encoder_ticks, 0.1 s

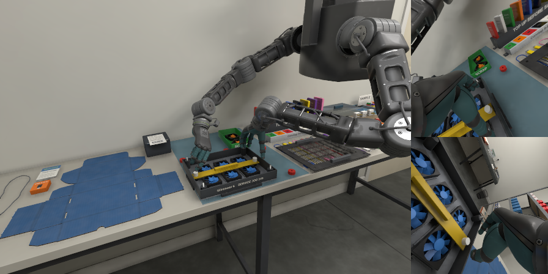R joints 67 -9 -90 40 98 -33 -78, 624 197 875, 49 11 -87, -23 97 0, 25, tips 15 19 124, 15 75 126, 6 43 74, -10 40 66. L joints 7 45 -30 122 64 -69 -37, 376 140 876, 0 1 -100, -22 97 1, 96, tips 15 12 123, 21 -106 124, 4 -106 126, -12 -106 122. Torso joints 400. Base. Camera 656 941 1292, -10 -92 -38, -99 13 -6
2814,1946,1021,2502,3158,1672,1157,25,15,19,124,15,75,126,6,43,74,-10,40,66,2127,2559,1709,3432,2772,1262,1631,96,15,12,123,21,-106,124,4,-106,126,-12,-106,122,400,0,0,2048

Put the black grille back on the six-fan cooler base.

2814,1946,1021,2501,3158,1671,1157,28,15,16,125,16,79,127,6,43,79,-10,40,67,2127,2559,1709,3432,2771,1262,1631,96,15,12,124,21,-106,124,4,-106,126,-12,-107,122,400,0,0,2048
